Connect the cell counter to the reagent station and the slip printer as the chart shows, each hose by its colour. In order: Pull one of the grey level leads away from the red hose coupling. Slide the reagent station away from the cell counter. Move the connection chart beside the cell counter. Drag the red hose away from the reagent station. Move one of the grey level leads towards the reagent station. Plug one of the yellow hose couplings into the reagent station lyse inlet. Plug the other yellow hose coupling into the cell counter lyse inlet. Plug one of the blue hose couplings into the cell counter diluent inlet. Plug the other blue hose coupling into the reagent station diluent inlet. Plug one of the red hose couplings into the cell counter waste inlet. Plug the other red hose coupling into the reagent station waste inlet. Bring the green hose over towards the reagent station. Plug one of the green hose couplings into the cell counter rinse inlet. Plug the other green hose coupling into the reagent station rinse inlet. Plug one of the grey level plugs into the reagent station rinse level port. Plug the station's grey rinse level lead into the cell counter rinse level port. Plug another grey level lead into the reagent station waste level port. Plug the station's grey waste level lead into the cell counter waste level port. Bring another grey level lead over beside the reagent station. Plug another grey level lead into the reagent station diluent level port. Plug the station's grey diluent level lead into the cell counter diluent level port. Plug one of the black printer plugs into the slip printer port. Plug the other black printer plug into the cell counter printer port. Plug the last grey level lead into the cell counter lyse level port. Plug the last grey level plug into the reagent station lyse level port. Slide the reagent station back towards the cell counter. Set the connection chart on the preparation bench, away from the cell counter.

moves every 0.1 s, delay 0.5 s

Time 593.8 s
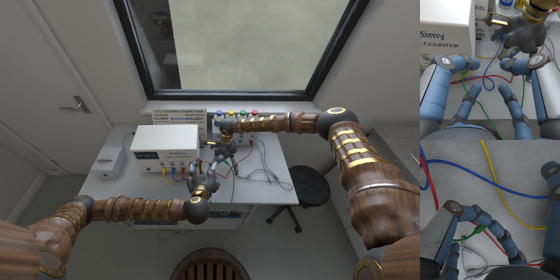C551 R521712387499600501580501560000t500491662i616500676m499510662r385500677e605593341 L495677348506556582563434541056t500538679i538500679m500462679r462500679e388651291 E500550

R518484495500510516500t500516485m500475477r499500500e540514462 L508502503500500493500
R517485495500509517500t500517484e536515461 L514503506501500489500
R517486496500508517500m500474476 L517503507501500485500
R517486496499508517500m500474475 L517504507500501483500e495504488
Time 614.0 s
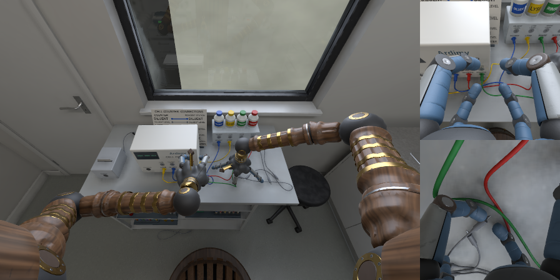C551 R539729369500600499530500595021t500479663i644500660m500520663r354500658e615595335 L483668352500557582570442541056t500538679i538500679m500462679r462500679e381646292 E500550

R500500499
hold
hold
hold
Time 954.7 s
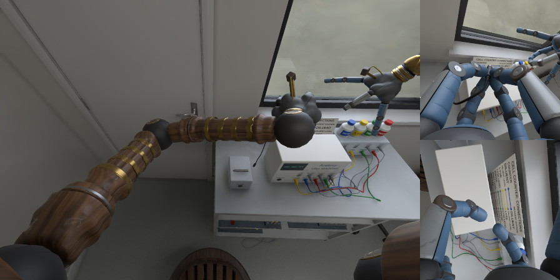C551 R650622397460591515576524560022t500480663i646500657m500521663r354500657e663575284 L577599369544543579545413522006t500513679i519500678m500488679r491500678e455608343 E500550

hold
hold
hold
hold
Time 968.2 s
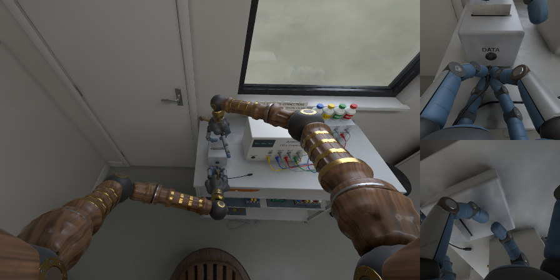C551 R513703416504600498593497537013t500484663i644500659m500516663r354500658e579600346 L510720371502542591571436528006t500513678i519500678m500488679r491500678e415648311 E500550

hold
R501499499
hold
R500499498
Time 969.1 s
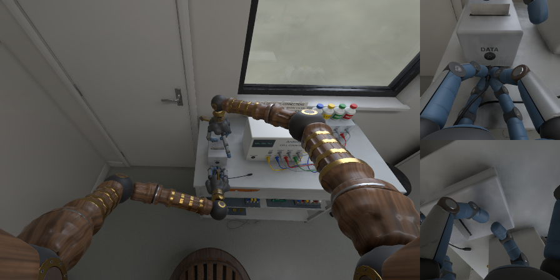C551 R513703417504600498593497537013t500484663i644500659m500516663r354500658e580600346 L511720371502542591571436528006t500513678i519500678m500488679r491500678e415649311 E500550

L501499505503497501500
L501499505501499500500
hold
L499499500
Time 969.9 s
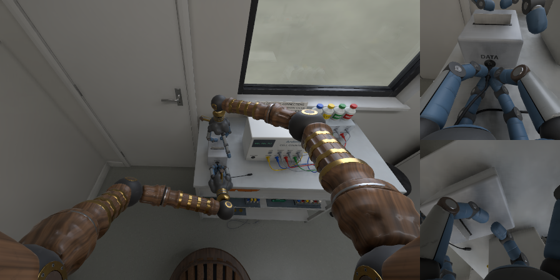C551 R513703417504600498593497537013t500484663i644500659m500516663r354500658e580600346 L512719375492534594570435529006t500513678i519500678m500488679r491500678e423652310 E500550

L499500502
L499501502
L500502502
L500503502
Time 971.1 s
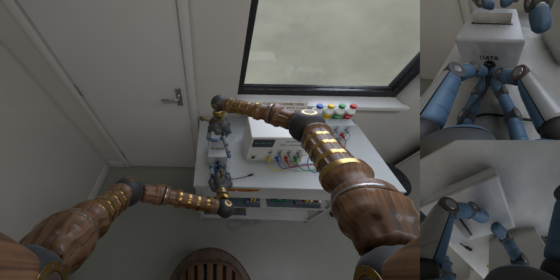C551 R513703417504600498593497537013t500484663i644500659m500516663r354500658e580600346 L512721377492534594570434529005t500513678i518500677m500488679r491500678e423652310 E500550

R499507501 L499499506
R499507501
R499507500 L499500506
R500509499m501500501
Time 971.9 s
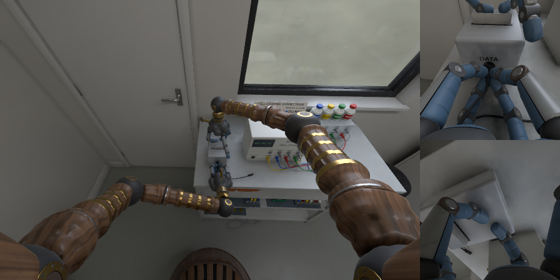C551 R513707419503600498593497536011t500485661i644500659m499516661r354500658e577603346 L512721378493534594570434529005t500512678i518500677m499488679r491500678e424652311 E500550

Rt500508496i492500507m501485489r508500507
Rt500504500i491500507m500490494r508500506
Rt500502502i493500505m500493497
Rt500499504i494500504m500496500r510500508 Lt500488493i485500492m501520488r517500490
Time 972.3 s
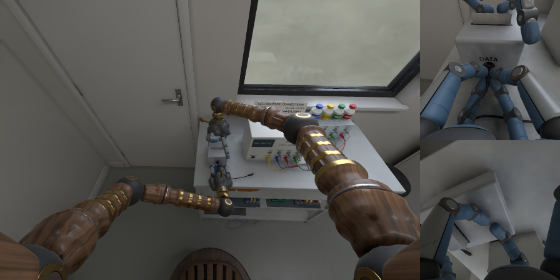C550 R512708420503600499593498536002t500489656i643500660m499511657r355500659e576604347 L512721379493534594570434529005t500512678i518500677m499488679r491500678e424652312 E500550

R502511498i495500503m500498501r511500508 L498500507t500481488i475501484m501530479r527500481
Rt500497505i495500503m500501503r511500508 L498500509t500478485i470501481m501534475r531500477
Rt500496506i494500503m500503504 L499500511i470501480m500534474r531500476
Rt500495507i494500503m500504505 L498500513
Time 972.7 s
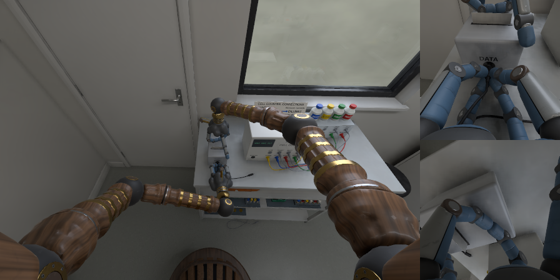C551 R512708419503600498593498536000t500493654i634500668m500507655r360500662e575604347 L512721379493534594570434529005t500512678i518500677m499488679r491500678e424652312 E500550

Rt500494507i496500502m500505506r508500506 L497500515
Rm500506506r505500504 L497500516
Rt500493507i503500498r503500502 L497500516
Ri507500496m500507506r501500501
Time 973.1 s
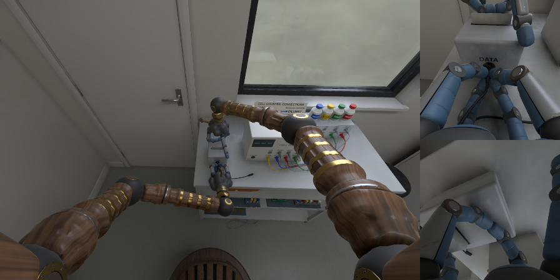C550 R513708419504600497593497536000t500492654i627500672m500507655r361500664e574604347 L513721380493534594570434529003t500511677i517499676m499488679r492499677e424652312 E500550

Ri509500494r500501500
Rt500494507m500506506 L496500513
Rt500495506i502500499m500504505r502501501 L496500509
Rt500497505i495500503m500501503r505501504 L497500505
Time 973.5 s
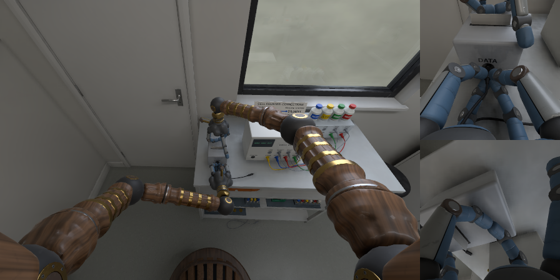C550 R513708420504600497593497536000t500492655i624500673m500508655r362499664e574604348 L513721381493534594570434529002t500510677i517497675m497488678r492500677e424652313 E500550

Ri492500505r507501505 L497500501
Ri492500505r508501506 L497500498
Ri491500505r509501507 L498500498
Ri493500504m500500503r508501506
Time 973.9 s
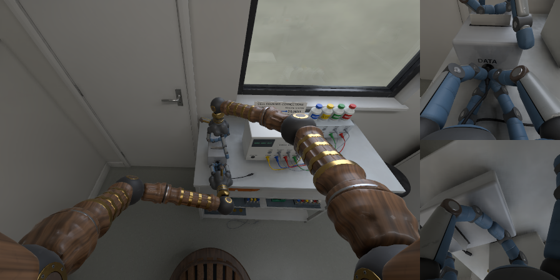C550 R513708420504600498593498536000t500492655i632500668m500508655r361499663e574604347 L513720381493534594570434529002t500509676i516497675m496488678r492500677e424652313 E500550

Rt500498505
Ri496500502r509501507
hold
L499500501
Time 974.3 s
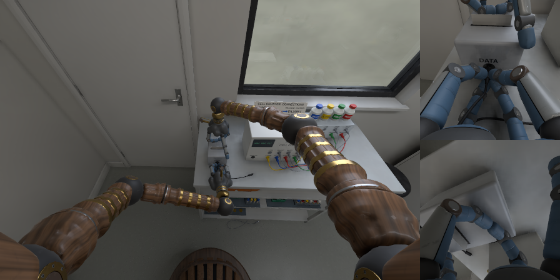C551 R512708419503600498593498536000t500492655i623500674m500508655r360499663e575604346 L512720380493534594570434529002t500510677i517497676m495488678r492500677e423652312 E500550

Rt500497505m500501503r510501508 L499500504
Rt500496506i499500500m500502504 L499500508
Rm500503504 L498500511
Rt500495506 L497500515
Ri501500499m500504505 L497500518
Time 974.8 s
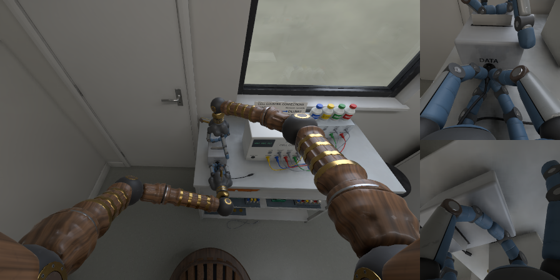C551 R513708419504600498593498536000t500492655i617500677m500508655r360499663e575604346 L512720380493534594570434529001t500510677i517497676m495489678r492500677e423652312 E500550

Ri503500498r508501506 Li472504482
Ri505500498r507501505 L497500514
Ri505500498r506500505
Ri504500498
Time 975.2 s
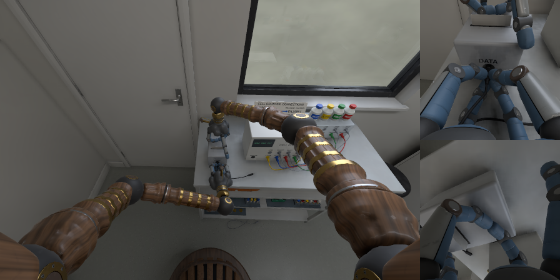C550 R513708420504600497593497536000t500492655i616500677m500508655r361499664e575604347 L513720381493534594570434529001t500510677i516496675m495489678r491500677e424651313 E500550

hold
Li475506484
hold
L497500507
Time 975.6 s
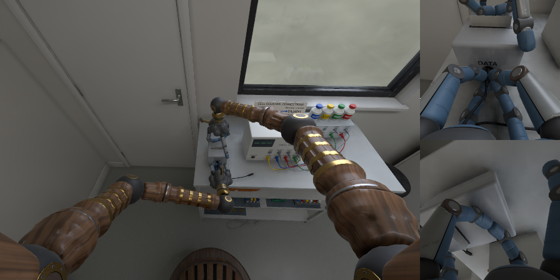C550 R513708420504600497593497536000t500492655i621500675m500508655r361499664e574604347 L513720382493534594570435529001t500509676i514494674m492488678r491500677e424651313 E500550

L498500503
L498500499
L499500496
Rt500496506i497500502m500503504r508501506 L499500496m509533476
Ri496500502m500502504r509501507
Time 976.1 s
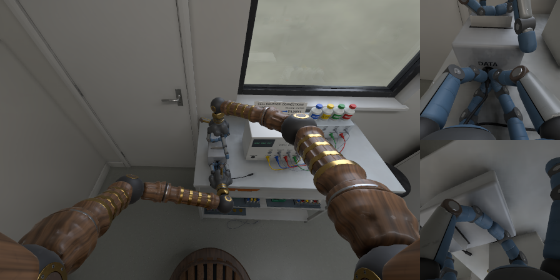C550 R513708420504600498593497536000t500492655i622500674m500508655r360499663e575604347 L512720383493534594570435529002t500509676i513494673m492488678r490501678e424651313 E500550

Rt500497505i495500503m501501503r510501507
Ri496500502
R501510499r506501505 Li475504484m507533476r532498476
R501501499t500494506i506500497m500504505r502501502e501497501 Lt500491492i486504491m507521484r519498485
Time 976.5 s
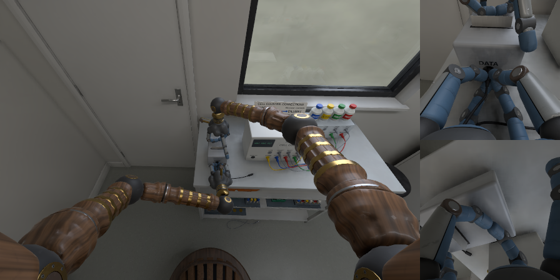C551 R513708419503600498593498536000t500492655i622500674m499508655r360499663e575604346 L512720381493534594570434529001t500510677i514495674m491489678r490501678e424651312 E500550

R501489499t500490507i517500490m500510506r498501499 Lt500511499i507504500m507495496r493498496
R501472496502497501500t500488506m500513506r493501494 Lt500525501i522504504m507476500r475498500
R501457491501495501500t500491503i520500487r491500492 Lt500525503i525504505m508471502r473498502
R504452483501493501500i516500488m500506502r492500493e525476502 Lm505472503
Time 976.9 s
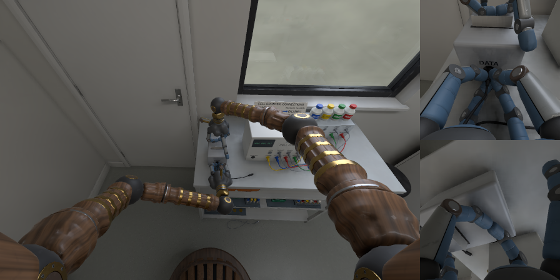C551 R513708419504600497593498536000t500492655i617500676m500508655r362499664e575604346 L512720381493534594570434529002t500510677i514495674m492489678r490502678e424651312 E500550

R506456474500490500500r495500496e527477500 Li508501502m502488502
R507461469499488500500r495500496e529479497 L500499499t500505501m501496501
R508465467499487501500r498500498e529483495 L500499498
R510467465499486501500i503500497e530483493 L499497489
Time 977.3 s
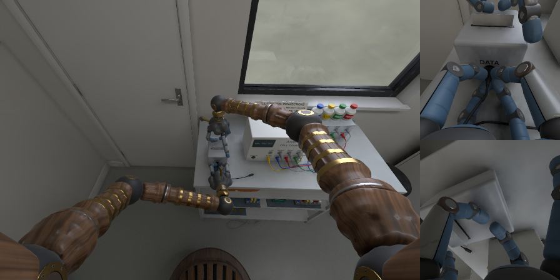C551 R513700416503600498592497539017t500481662i632500668m500518661r360500663e583598345 L512720379493534594570434529028t500526677i525499676m497478676r479501676e424651310 E500550

R513470463498486500500i503500497r499500499e529485491 L500494475m500501500
R517474461498485500500i503500497e530486489 L502491461t500499500m500502500
R520477460498484500500i503500497e533486486 L504488453
R525483460498484500500i503500497e533490484 L507482452m499502500
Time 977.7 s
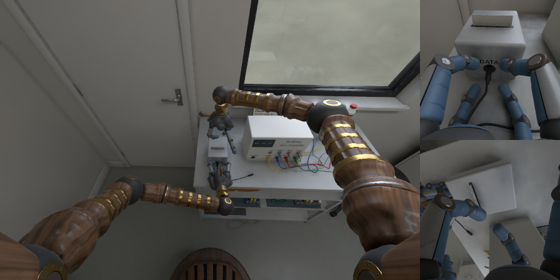C551 R516682406503600500585497552024t500478663i641500662m500521663r354500658e597587345 L512720379493534594570434529057t500537679i538500679m501460679r462500679e423651311 E500550

R528488461498484500500i503500497e535493480 L509475455e505510488
R531492463499484501500e536494477 L504466465e494513479
R533496464499483501500e536495475 L494458478e483514474
R534501465498483500500e534497473 L484454492e474509478
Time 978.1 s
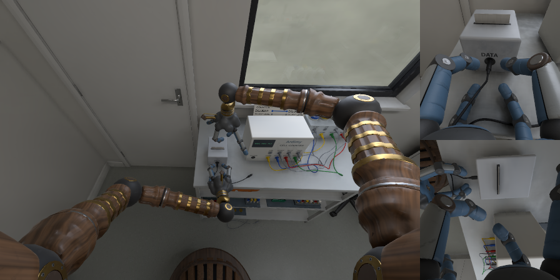C551 R522670390502600500571498570024t500478663i639500663m500521663r356500659e613580339 L513717367493534594570434529058t500539679i538500679m501461679r462500679e422654308 E500550

R535507468498484500500i506500495e532499472 L476454503501500499500e469500488
R535516475499485500500e529503472 L472458513500501495500e462487500
R534525482499485500500e524508474 L471463518499503490500e455478507
R527534494499485500500i505500496e514513483 L473468520498504486500e451474506
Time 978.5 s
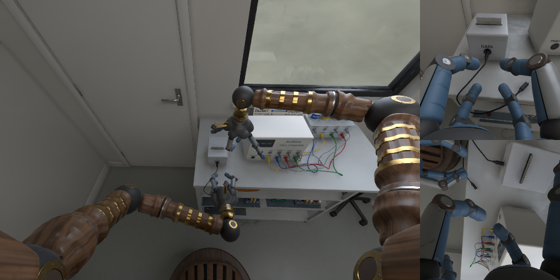C551 R535665375501600501552499585024t500478663i637500665m500521663r355500659e629577329 L515705350493535594570435529056t500538679i538500679m500463679r462500679e418658300 E500550

R520540505500486500500i505500496e504517493 L475473519497505484500e450473501
R513542513500487500500i505500496e496520500 L477477517496505483500
R509543516500488500500i504500496e492521504 L478479516496505483500
R507542516501489500500i503500497e489522506 L479479516496505484500
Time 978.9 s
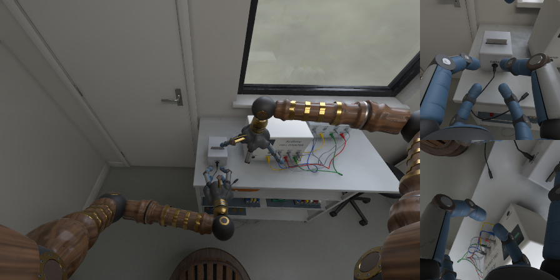C551 R551670363500600500530500595024t500478663i639500664m500521663r355500659e643578317 L505686352496536593566431529056t500538679i538500679m500463679r462500679e402654299 E500550

R506540513501491500500e489521506 L479480516496506484500
R504532508501495500500e491517504 L479480516495506483500
R501522503501498500500 L478480517495506483500
R500511500 L477478518496506483500
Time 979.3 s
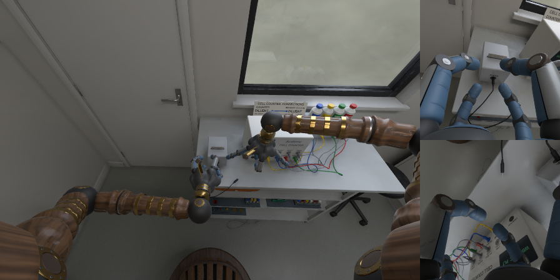C551 R559688366500600499509501600024t500478663i643500660m500521663r355500659e643586314 L496675360512540591550418529056t500538679i538500679m500463679r462500679e380642297 E500550

R499503499 L476478519496506484500
L479479517496505487500
R500499499 L484484514497503491500e482480489
L491491508
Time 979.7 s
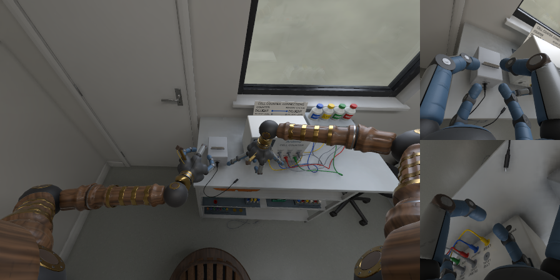C551 R562704371499600499497501600024t500478663i646500658m500521663r355500659e640593315 L488666367530541586531410532056t500538679i538500679m500463679r462500679e362628290 E500550

L497496502500501499500
hold
hold
R489496491500494500500
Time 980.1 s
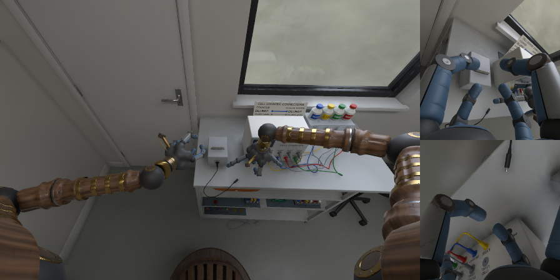C551 R562706371500600500497500600024t500478663i646500658m500521663r355500659e641594316 L479657375544538581514408536055t500538679i538500679m500463679r462500679e350616283 E500550

R477494484500488500500 L500500499
R473494483501485499500e488495514
R474496485501484499500e487495515
R473499487500483500500e484498516
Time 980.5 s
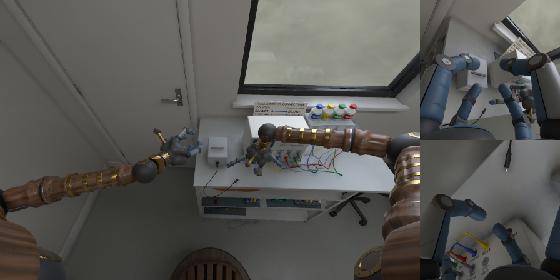C551 R562706371499600500497500600024t500478663i646500658m500521663r355500659e640594315 L478656376546538580512408537055t500538679i538500679m500463679r462500679e349615282 E500550

R472502489499483500500
R474504493500486500500
R476506495500489500500
R485504496500494501500
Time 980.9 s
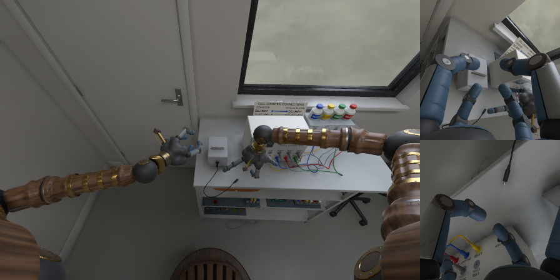C551 R553704366500600501479499598024t500478663i646500658m500521663r355500659e637592320 L478656377546538580512408536055t500538679i538500679m500463679r462500679e349615282 E500550

R495500498500498501500
L501499498
R502499499500500500500
R501501499
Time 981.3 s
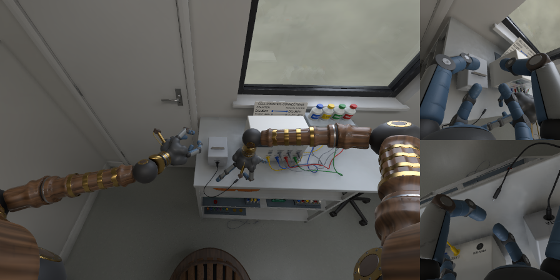C551 R542705362501600500457500590024t500478663i646500658m500521663r355500659e629593326 L478656377546538580512408536055t500538679i538500679m500463679r462500679e349615282 E500550

R501508501
R502517502e495509501
R504527502500501500500e494516499
R505535502500502500500e492521498
